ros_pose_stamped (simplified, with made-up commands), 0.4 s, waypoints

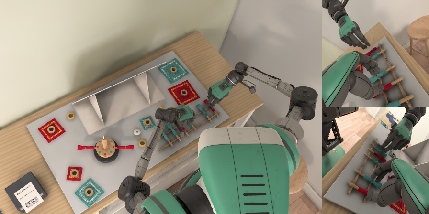R 381 -380 878, 0 13 -99, 0 99 13, 27, tips 14 26 124, 24 68 125, 6 68 125, -10 40 66, -22 39 59. L 375 -193 883, 0 -12 -99, 1 99 -12, 27, tips 15 -26 124, 24 -68 125, 7 -68 125, -10 -40 66, -22 -39 59. Base. Camera -45 374 2261, 35 -33 -88, -57 -82 8
right_pose: {position: {x: 0.3813, y: -0.3796, z: 0.8782}, orientation: {x: 0.000, y: 0.998, z: 0.063, w: 0.002}}
right_gripper: {position: 0.0268}
right_thumb: {thumb_x: 0.0144, thumb_y: 0.0262, thumb_z: 0.1239}
right_index: {index_x: 0.0238, index_y: 0.0681, index_z: 0.1252}
right_middle: {middle_x: 0.0059, middle_y: 0.0677, middle_z: 0.1250}
right_ring: {ring_x: -0.0100, ring_y: 0.0401, ring_z: 0.0662}
right_little: {little_x: -0.0216, little_y: 0.0392, little_z: 0.0593}
left_pose: {position: {x: 0.3751, y: -0.1935, z: 0.8832}, orientation: {x: -0.003, y: -0.998, z: 0.060, w: 0.001}}
left_gripper: {position: 0.0273}
left_thumb: {thumb_x: 0.0148, thumb_y: -0.0257, thumb_z: 0.1242}
left_index: {index_x: 0.0236, index_y: -0.0678, index_z: 0.1250}
left_middle: {middle_x: 0.0067, middle_y: -0.0682, middle_z: 0.1251}
left_ring: {ring_x: -0.0097, ring_y: -0.0403, ring_z: 0.0658}
left_little: {little_x: -0.0217, little_y: -0.0391, little_z: 0.0591}
base: {forward: 0.0000, left: 0.0000, turn_left: 0.000}

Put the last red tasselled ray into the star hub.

right_pose: {position: {x: 0.3789, y: -0.3801, z: 0.8521}, orientation: {x: -0.001, y: 0.998, z: 0.057, w: 0.000}}
right_gripper: {position: 0.0274}
right_thumb: {thumb_x: 0.0141, thumb_y: 0.0258, thumb_z: 0.1242}
right_middle: {middle_x: 0.0058, middle_y: 0.0682, middle_z: 0.1250}
right_ring: {ring_x: -0.0101, ring_y: 0.0402, ring_z: 0.0655}
right_little: {little_x: -0.0214, little_y: 0.0393, little_z: 0.0594}
left_pose: {position: {x: 0.3772, y: -0.1908, z: 0.8531}, orientation: {x: -0.002, y: -0.998, z: 0.056, w: 0.004}}
left_gripper: {position: 0.0274}
left_thumb: {thumb_x: 0.0144, thumb_y: -0.0251, thumb_z: 0.1243}
left_middle: {middle_x: 0.0072, middle_y: -0.0685, middle_z: 0.1248}
left_ring: {ring_x: -0.0098, ring_y: -0.0404, ring_z: 0.0657}
left_little: {little_x: -0.0214, little_y: -0.0395, little_z: 0.0591}
base: {forward: 0.0001, left: -0.0001, turn_left: 0.000}
